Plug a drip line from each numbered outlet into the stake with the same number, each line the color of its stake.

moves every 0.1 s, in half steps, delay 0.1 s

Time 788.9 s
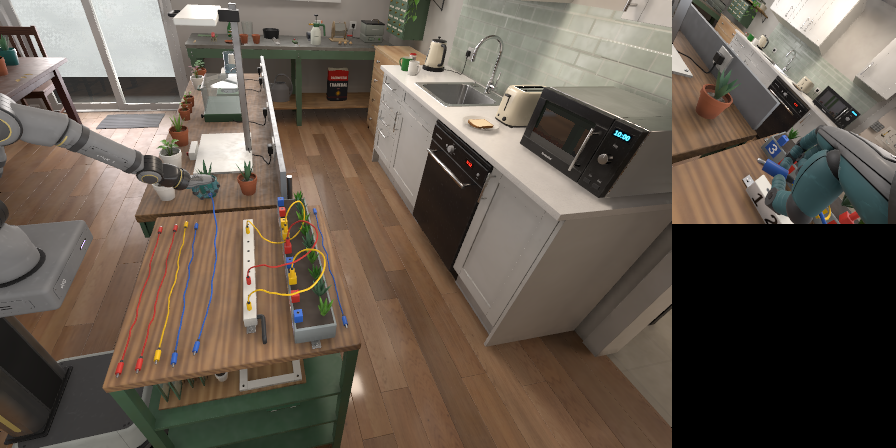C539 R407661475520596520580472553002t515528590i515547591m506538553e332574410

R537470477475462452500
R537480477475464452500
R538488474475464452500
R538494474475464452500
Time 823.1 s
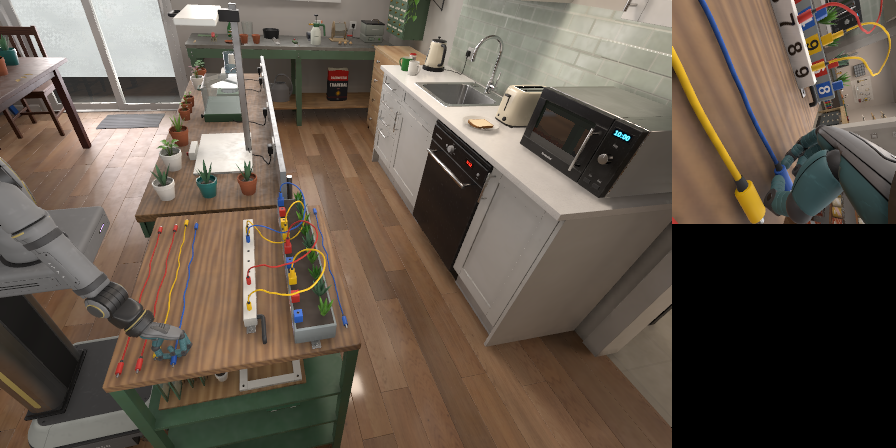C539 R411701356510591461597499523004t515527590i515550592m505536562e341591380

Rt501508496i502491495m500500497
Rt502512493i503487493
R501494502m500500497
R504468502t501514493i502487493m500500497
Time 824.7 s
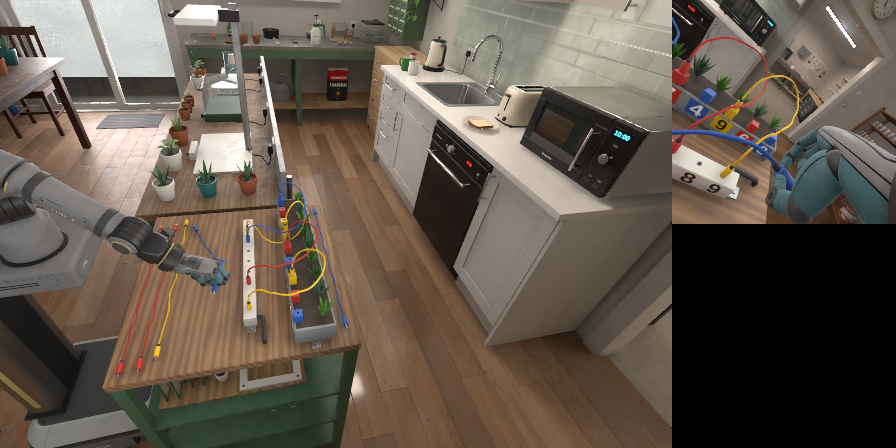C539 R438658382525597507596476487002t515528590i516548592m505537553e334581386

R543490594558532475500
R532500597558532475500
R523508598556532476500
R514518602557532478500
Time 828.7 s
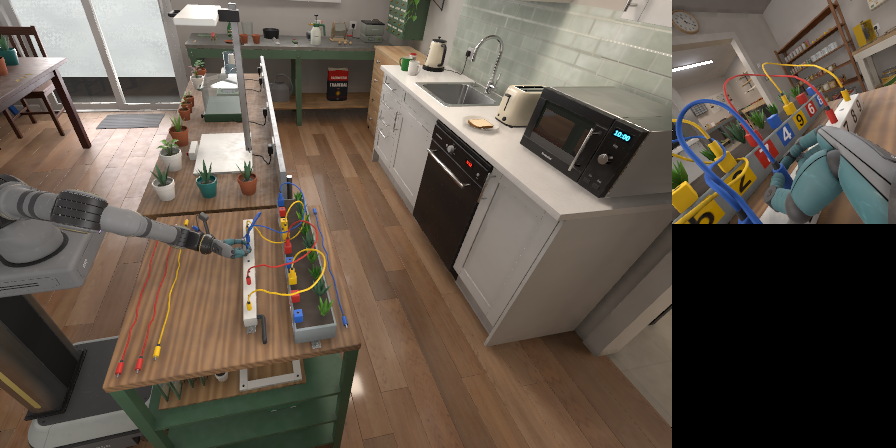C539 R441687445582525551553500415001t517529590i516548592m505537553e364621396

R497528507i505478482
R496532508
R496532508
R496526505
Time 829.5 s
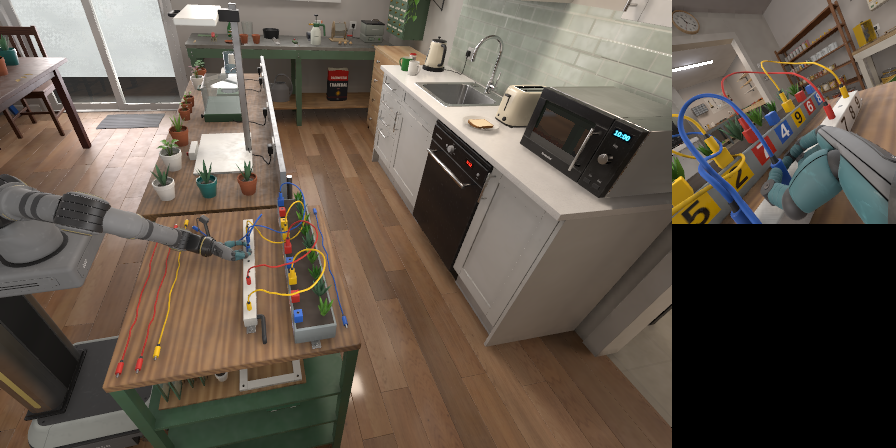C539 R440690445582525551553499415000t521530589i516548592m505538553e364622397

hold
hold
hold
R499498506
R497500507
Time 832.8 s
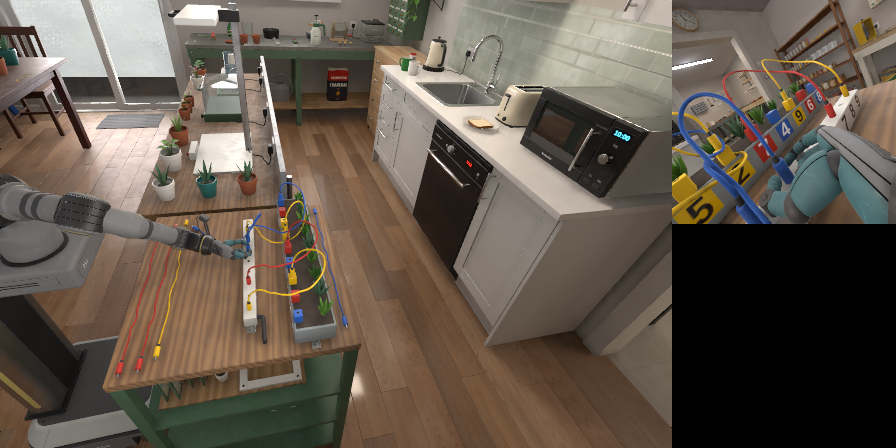C539 R440690446582526552553500415011t517523590i514557592m505537556e364622397

Ri500499500m500500506
Rt499499501
R495498496m500501504
R474490484t499500500
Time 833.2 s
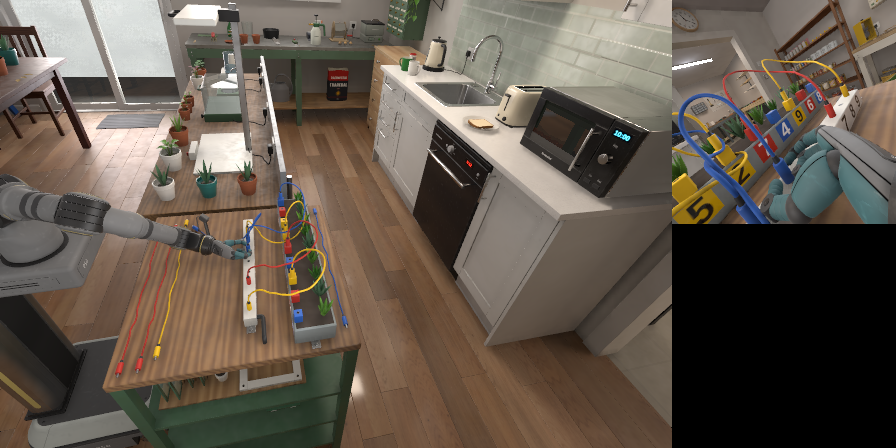C539 R440690446582526552553500415012t515522590i514557591m505536563e364622397

R451480471498496501500
R436470466490482500500m500500499
R432468471478464500500
R438472484471450500500m500500498
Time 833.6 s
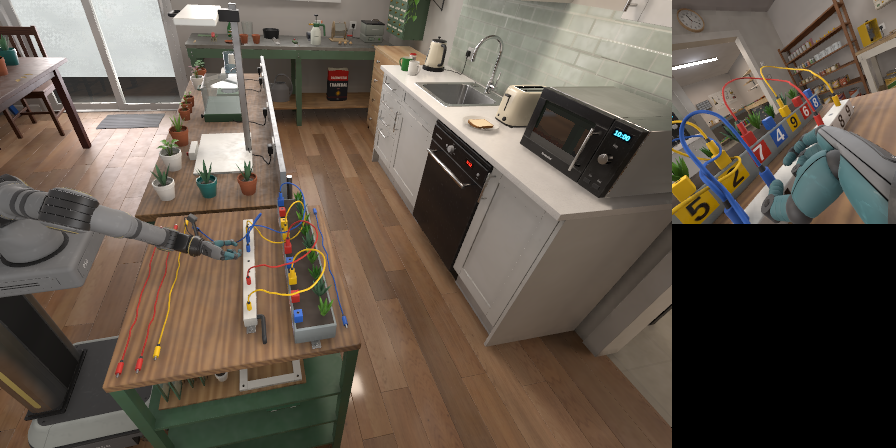C539 R432686442578528555558497419012t514522590i514557591m505537564e362617392

R446476496467442501500
R454480507467440501500
R459484514467440501500
R460486520467440501500
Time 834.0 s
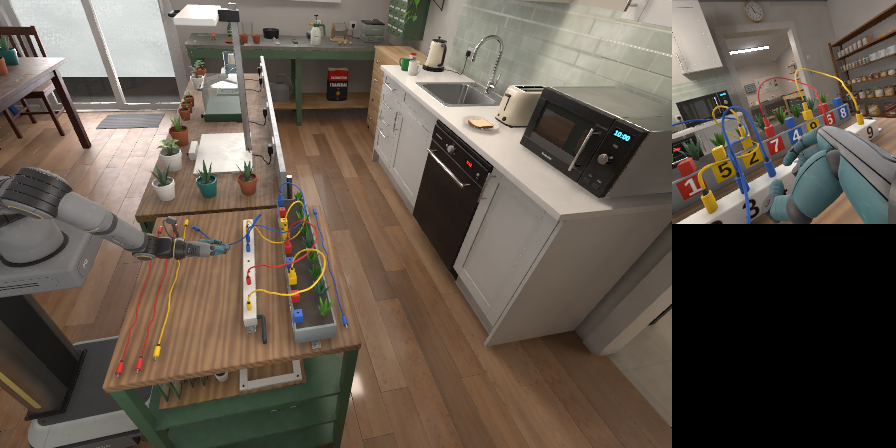C539 R421682442556541572582484445012t514522590i514557591m505537563e355603388

R461488524467440501500
R463492530465440502500
R463494535465440502500
R465496538467440501500
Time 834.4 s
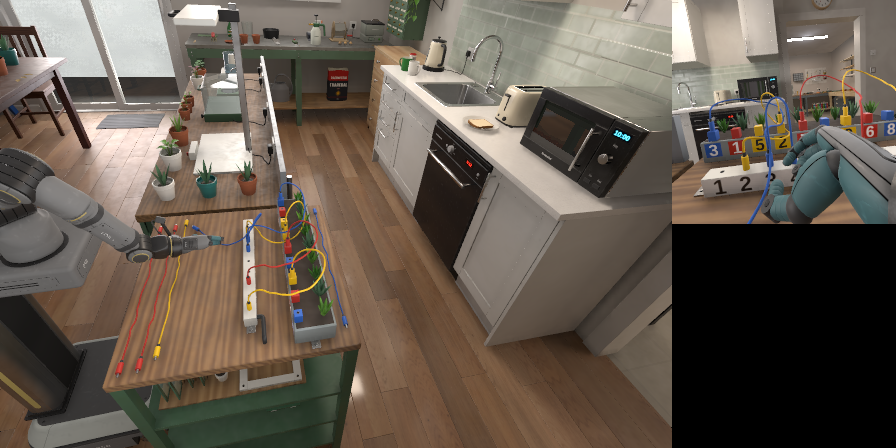C539 R413681447528557577596477482012t514522590i514557591m505537563e350594389

R465498541467440501500
R464502546467440501500
R464504551467440501500
R463508556467440501500
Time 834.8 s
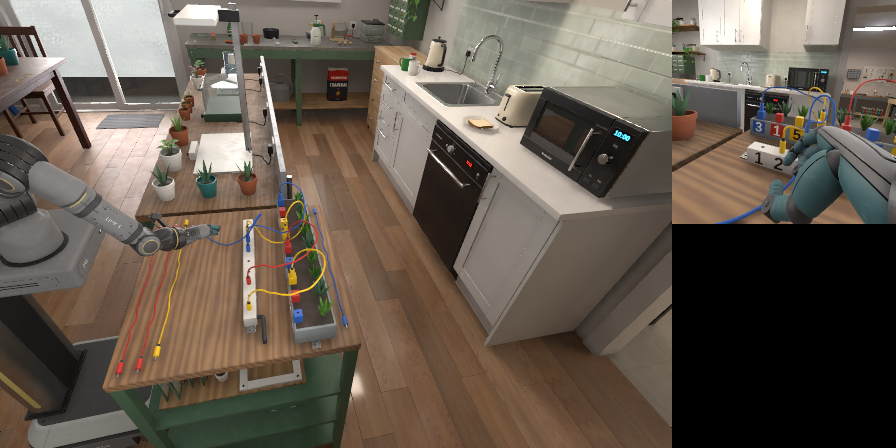C539 R406681454501572569595478523012t514522590i514557591m505537563e347589392

R462510558465440502500
R463516559464440500500
R464520561466440499500
R466528560468444500500
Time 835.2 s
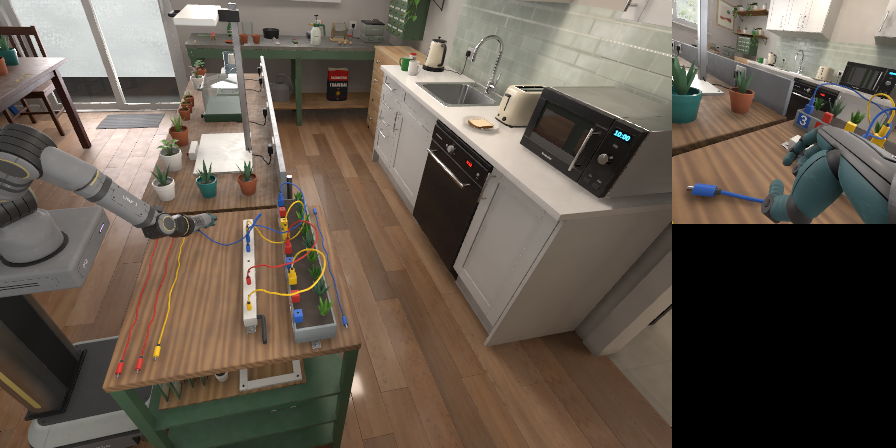C539 R399684463479585548580487559012t514522590i514557591m505537563e348586399

R469532555471448500500
R475538541477462501500
R483538528486474500500
R490526514493488500500
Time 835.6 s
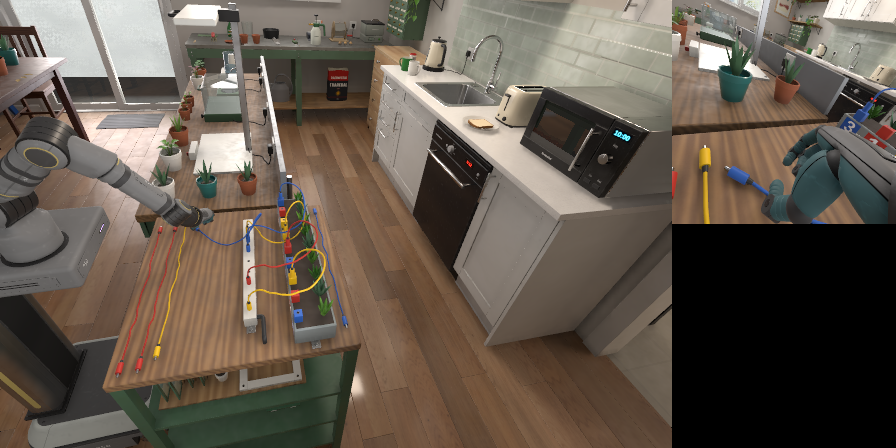C539 R393690472467591526559498580012t514522590i514557591m505537563e352588412

hold
hold
hold
R493502505
R485506510
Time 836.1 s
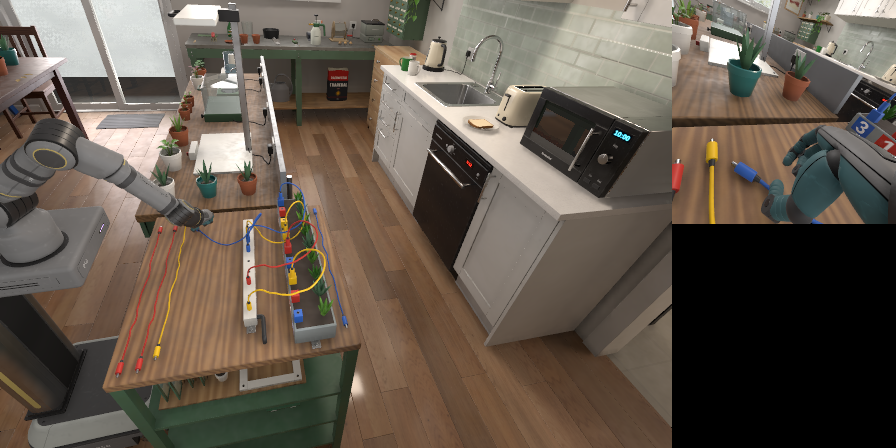C539 R392693473467591523557500582012t514522590i514557591m505537563e354589414

R475514517500502500500
R472520519
R472530516e514520485
R479534515
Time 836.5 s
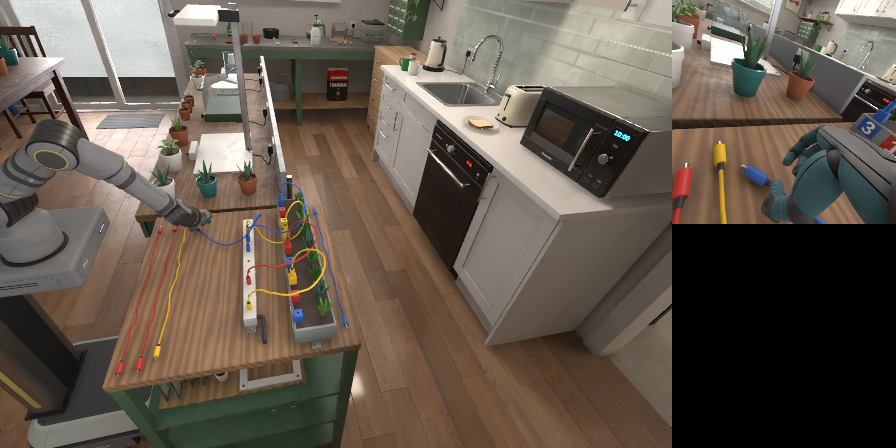C539 R389695475467591523557500582012t514522590i514557591m505537563e354590414

R488532508501502502500
R495526503
R497516499
hold
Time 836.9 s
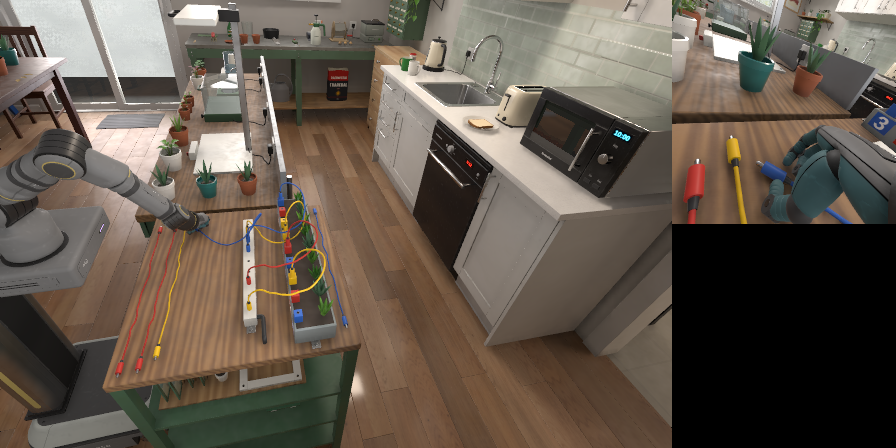C539 R386700477466591524558500582012t514522590i514557591m505537563e357594412

hold
hold
Rt500502500i500497500
Rt500505500i500495500
hold
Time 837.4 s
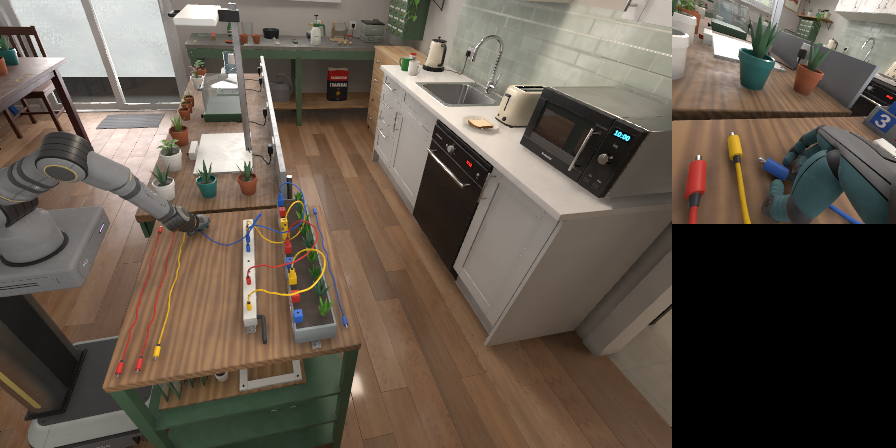C539 R385701477466591524558500581011t514522590i514556591m505537563e358595411

Ri500495500
Ri500495500
Rt500501500i500495500
Rt500497500i500499500
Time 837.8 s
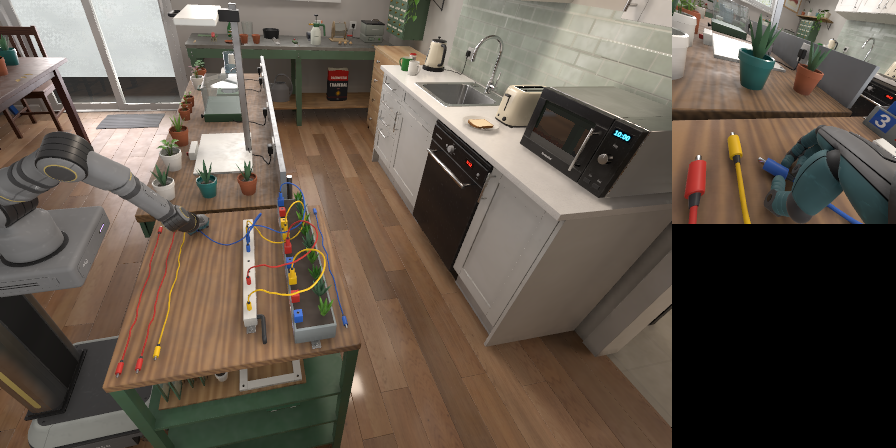C539 R385701477467591524558500581004t514527590i515551592m505537562e358595411

Rt501503498i501495497m500500499
Rt501510495i502491494m500500497
Rt502514493i503488492
R502494499i502490494m500500497
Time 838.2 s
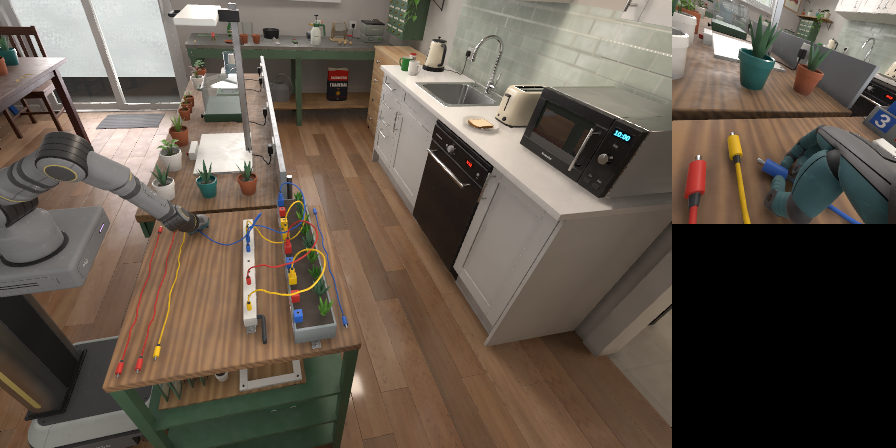C539 R385701477467591524558500581003t515527590i516548591m505537561e358595411

R502468496t502513494i503488494m500500497
R506436491498500497500
R516404477493496483500m500500497
R527386465486494469500t501513493
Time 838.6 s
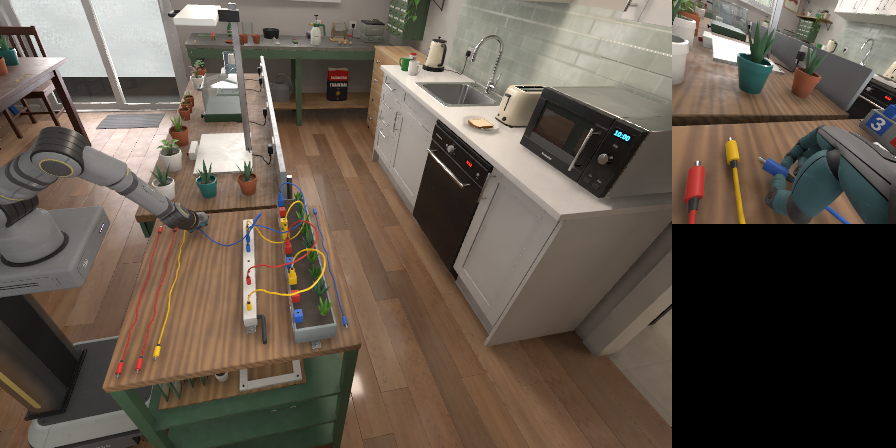C539 R386697477467591524558500581001t515528590i515547591m505537558e355591412

R534388455481492455500
R541402453476490446500m500500498e411430498
R547420451474488440500
R551432451473488439500
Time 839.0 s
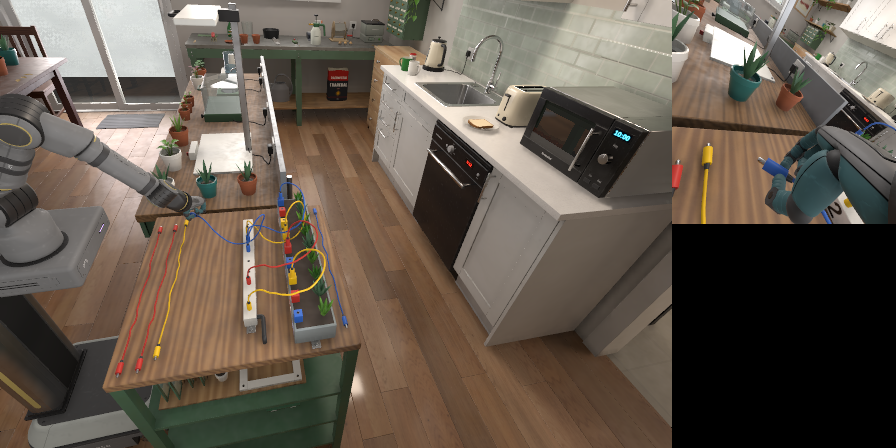C539 R392678469490599513554495584001t515528590i515547591m505537555e340576413

R554444451474490440500m500501498
R555450453475490442500e464484479
R557458452474490445500e472488495
R559464452474488445500e476488519
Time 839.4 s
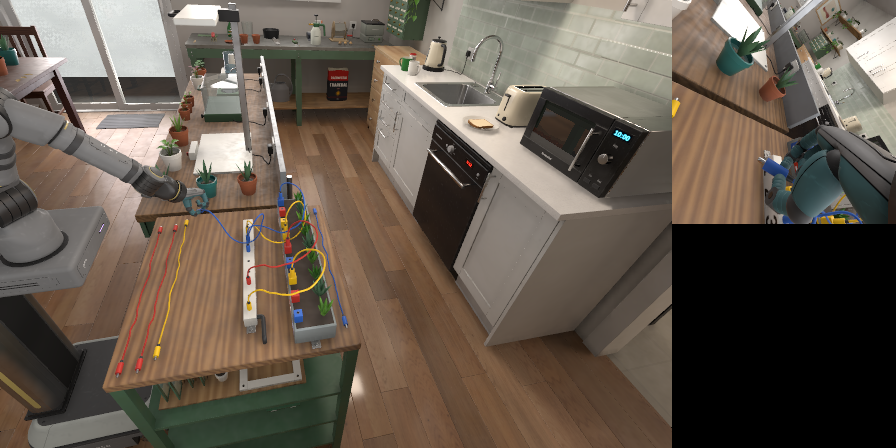C539 R403667461526597498545490589002t515528590i515547591m505538553e330571410

R568466451473488443500
R579466449473490439500
R589468442473490436500
R598472438472490434500
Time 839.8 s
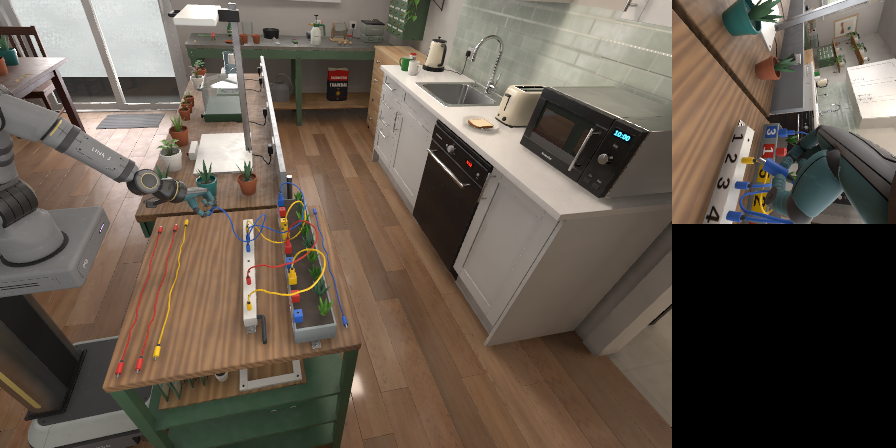C539 R415661452557581487535490593002t515528590i515547591m505538552e328570414

R609478436472490437500
R620484435473490439500
R627492435478492450500
R635498435484494465500
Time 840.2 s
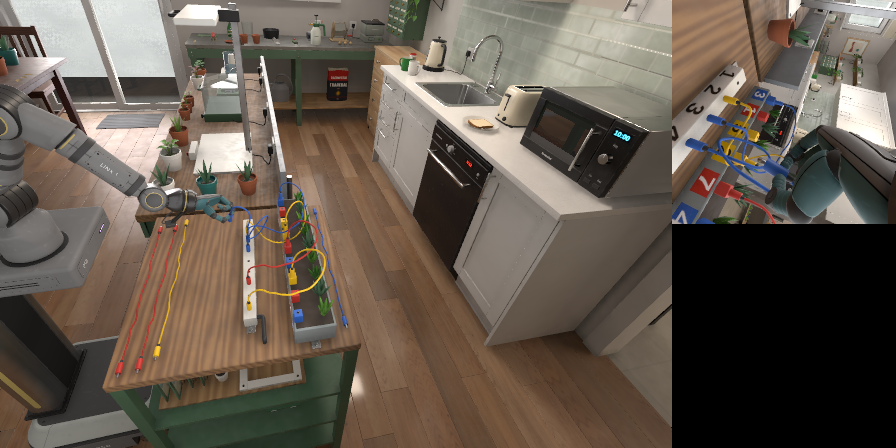C539 R435655441584551481526493596002t515528590i515547591m505538552e337574414

R637508438491496480500
R638520443
R629538448
R616554457
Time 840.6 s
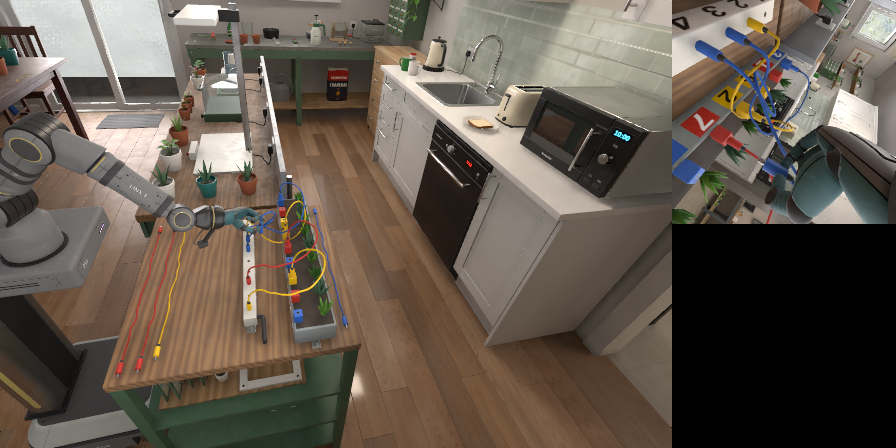C539 R459656430592535480522496597002t515528590i515547591m505538552e351587410

R588562469
R554562480
R525548490
R509526496
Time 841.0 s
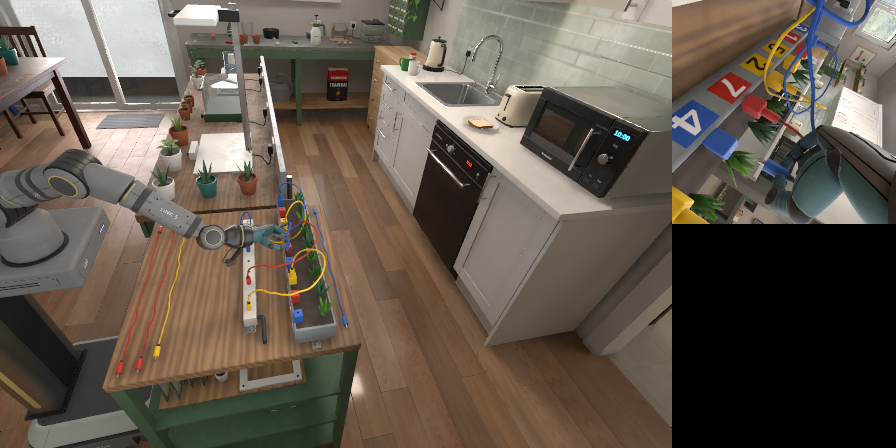C539 R476666424592535481522497598002t515528590i515547591m505538552e362605408

hold
hold
R500502500
R499508498498500497500
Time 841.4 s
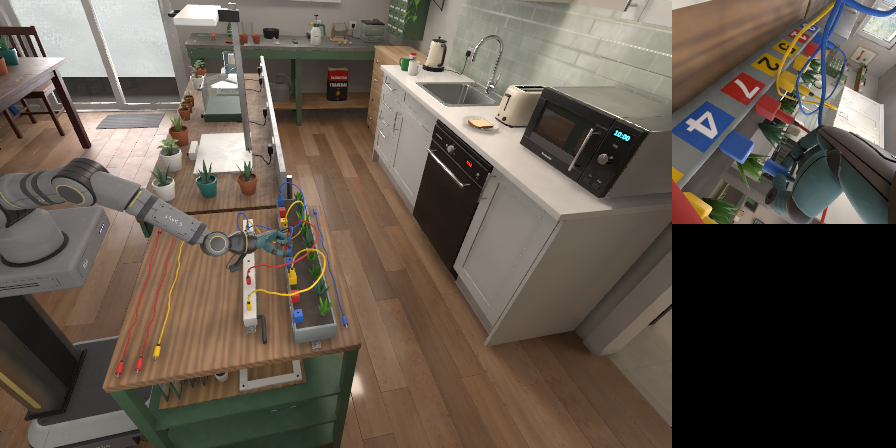C539 R477669424592535481522496597002t515528590i515547591m505538552e363608408

R499514498498500494500
R499514498
R499514498
R500512500
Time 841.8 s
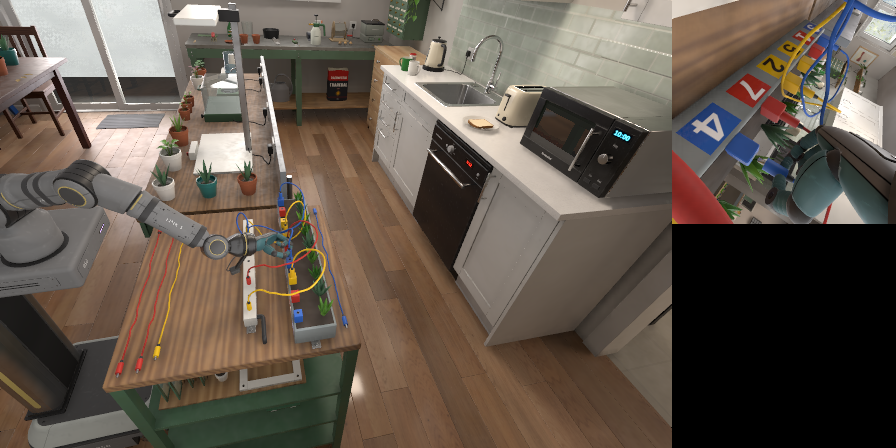C539 R477671424592533480522497598002t515528590i515547591m505538552e364610408

R500512500
R499514498
R499516498
hold
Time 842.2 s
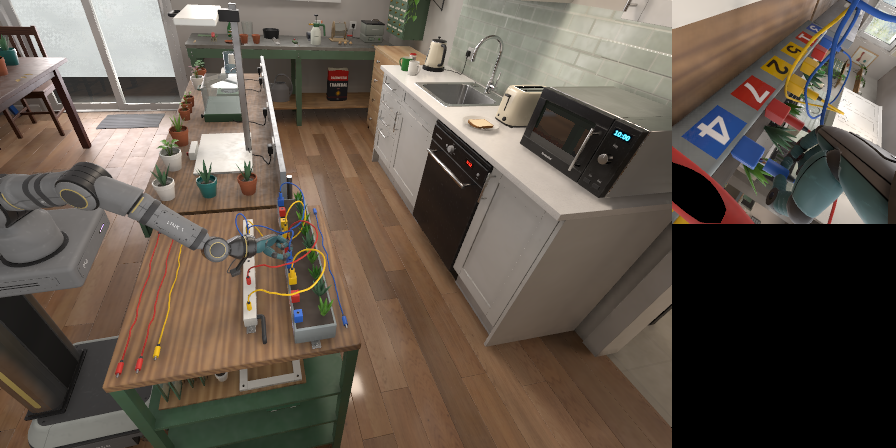C539 R477672424593532480522496598002t514528590i515547591m505538552e364611408

R501512497
hold
hold
R501510494t504515492i503485491
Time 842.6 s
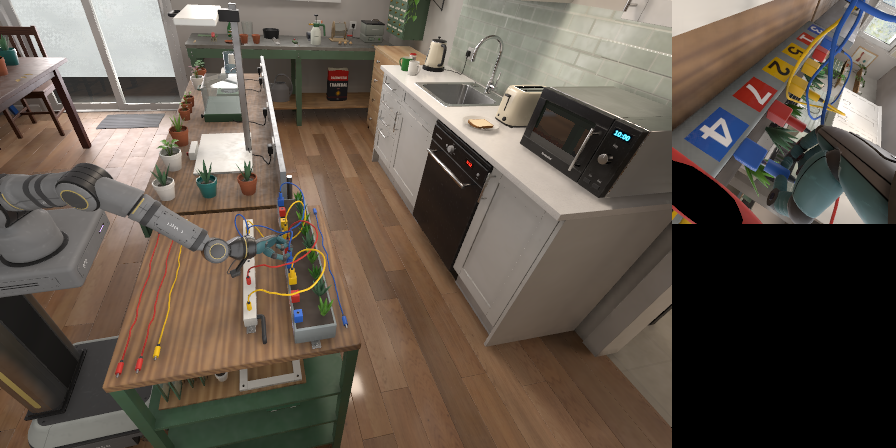C539 R477673424593532480522496598002t513528589i515548591m505538552e365612408

R501512494t505521487i505481486
R500518493t505522486i505480485
R500524493t505523485i505479484
R501530494t505522486
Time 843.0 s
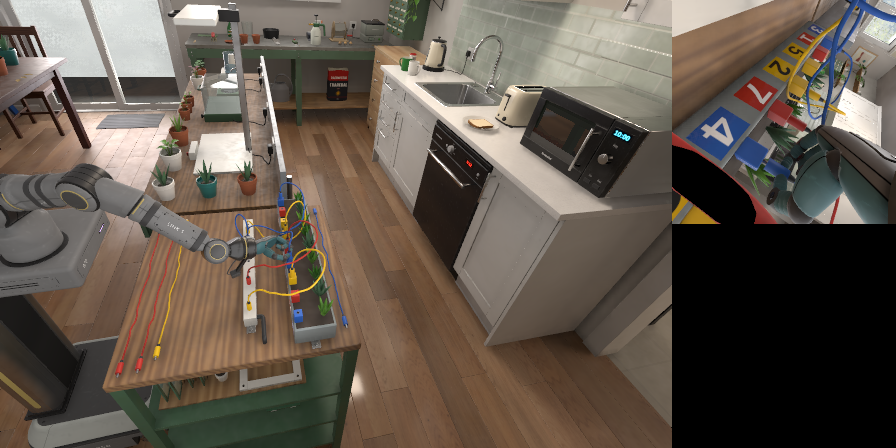C539 R477673424593532481522496598001t514529589i515548591m505538552e365612407

R501534494
R501534494
R500524493
R499516496
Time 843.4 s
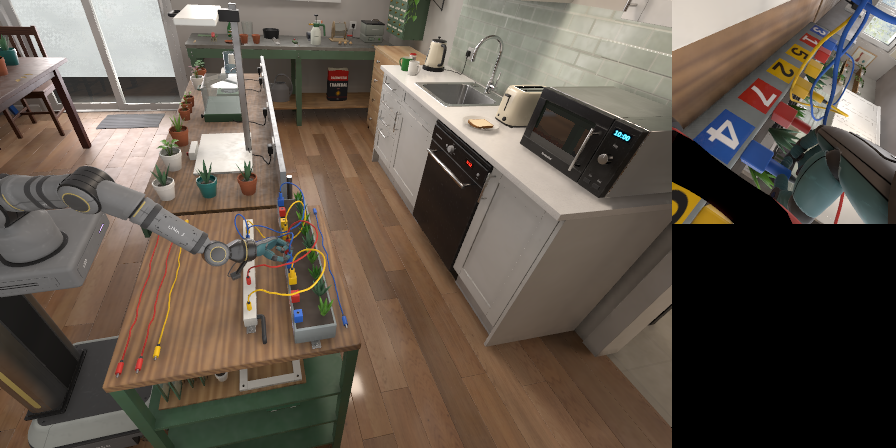C539 R477675424593531481522496598001t513530589i515548591m505538552e365614407

R501508497
R501502497
R501500497
hold
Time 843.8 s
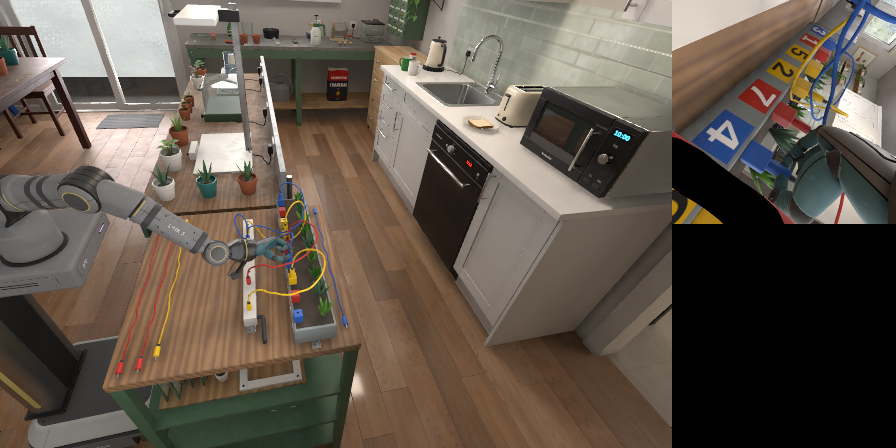C539 R477675424593532481522496598001t513530589i515548591m505538552e365613408

R501502497
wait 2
Rt502512494i503487493
Rt499500500i500499500
Rt500499500i500501500
Rt500499500i500501500
Rt501498500i500501500
Rt501497500i500502500
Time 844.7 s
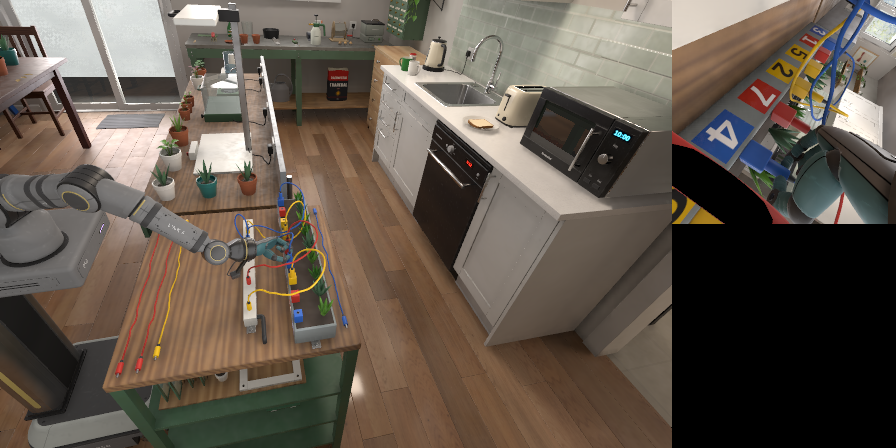C539 R477675424593532480522496598004t513528590i515550592m505538552e365612408

Rt500493500i499507499m500499504
Rt500495500i499508499m500500505
Ri499505499m500500505
Ri500501500m500500505
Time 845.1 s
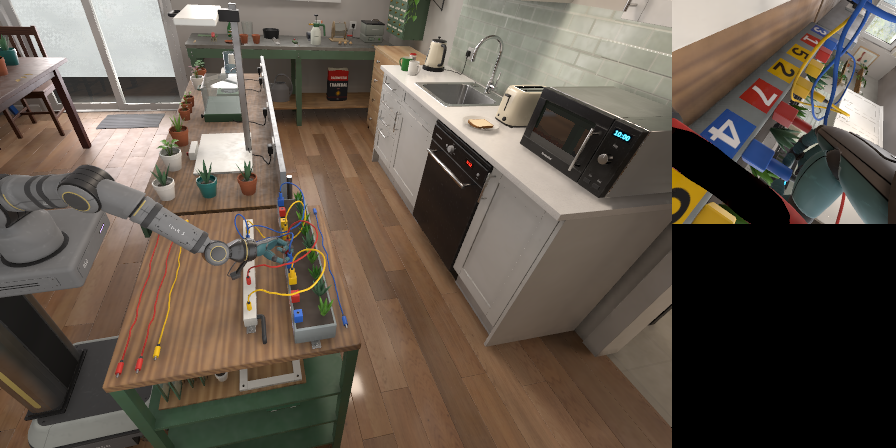C539 R477675423593532480522497597012t514522590i514556591m505537556e365613408

Rt500500501m500500504
Rm500499504
R485494503
R458482507e482450491
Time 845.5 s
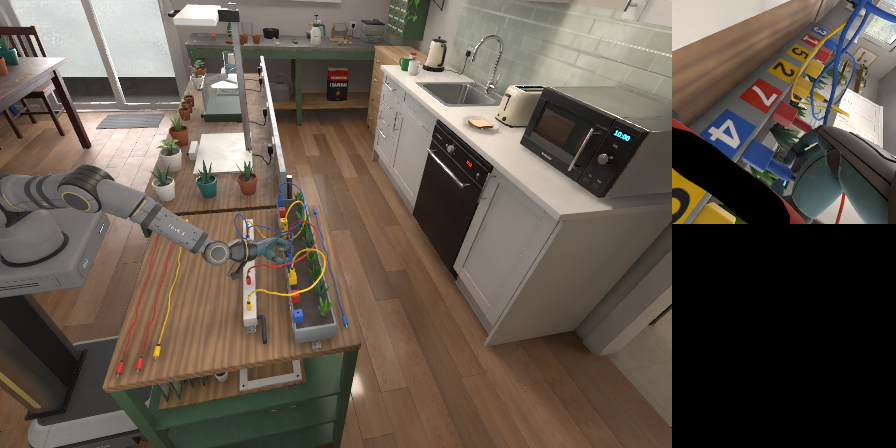C539 R477675423593532480522497597013t514522590i514557591m505537561e365613408

R427470503505508504500
R401462493513522513500
R387464476520536523500
R386474457524546528500
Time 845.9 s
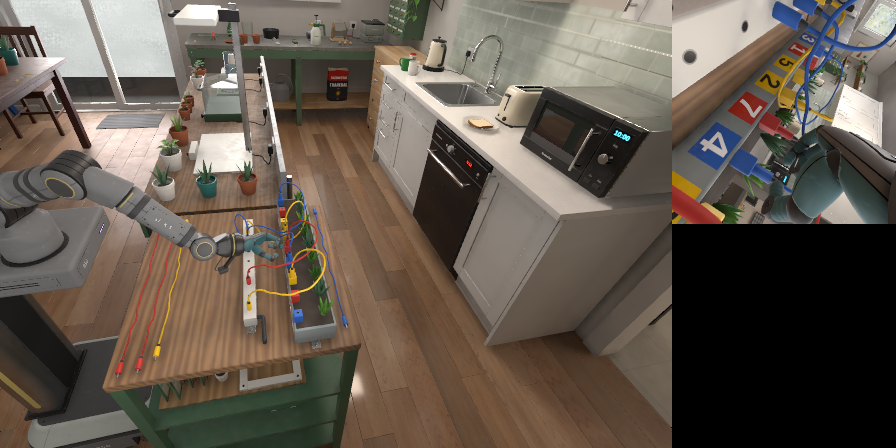C539 R467671424591535477527494596012t514522591i514557591m505536562e360600406

R391486436527550530500
R397496423529552531500
R399502412529552531500
R399508404527550530500
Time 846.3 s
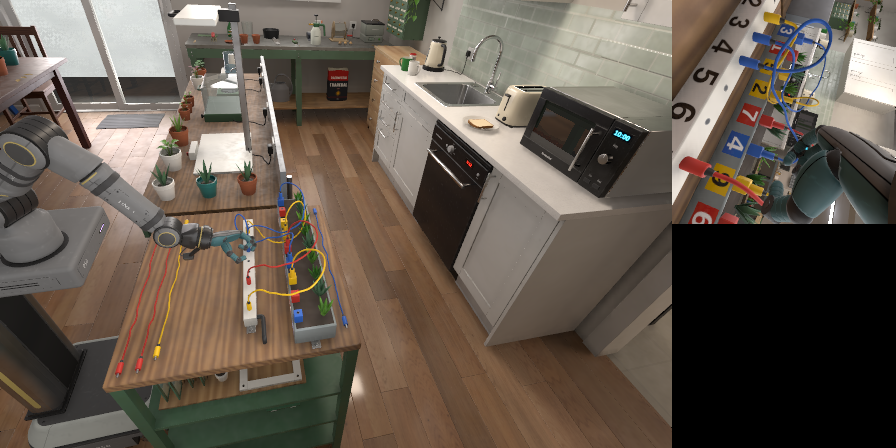C539 R446668413574554460554487583012t514522591i514557591m505536562e348584407

R401516398526548528500
R405522396525546526500
R408526393525544526500
R411530394524542525500
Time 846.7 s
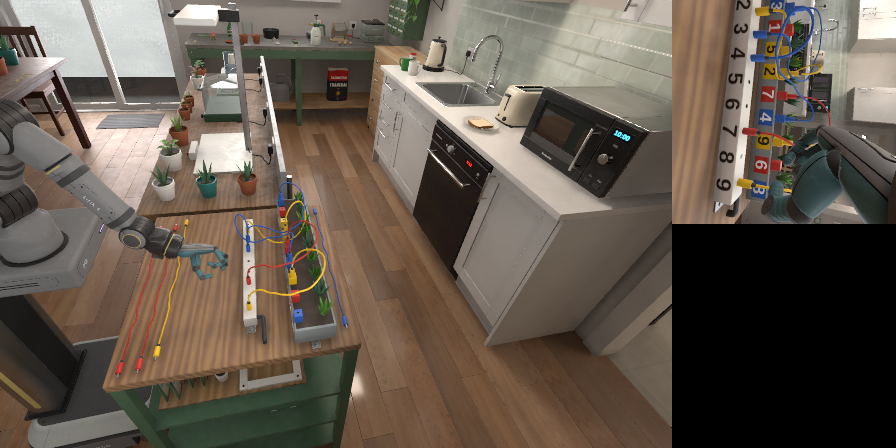C539 R428671396550572452578486561012t514522591i514557591m505536562e338576406

R412534393521542524500
R415540393520540523500
R420546397520538523500
R425552404519534521500
